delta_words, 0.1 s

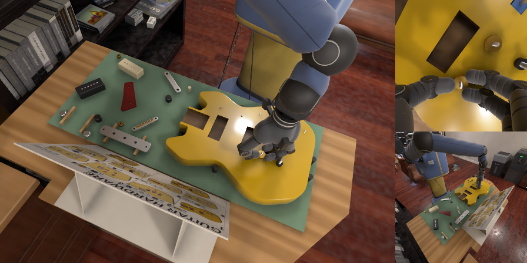R 229 656 336, -1 100 -1, 98 1 19, 11, tips 0 -20 159, 15 15 161, -15 12 160. Base. Camera 716, 6 85 52, 100 -8 0

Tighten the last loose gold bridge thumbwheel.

R down 1 away 2 tipaway 0 close 11t500506498i500493497m500496498 B500500500
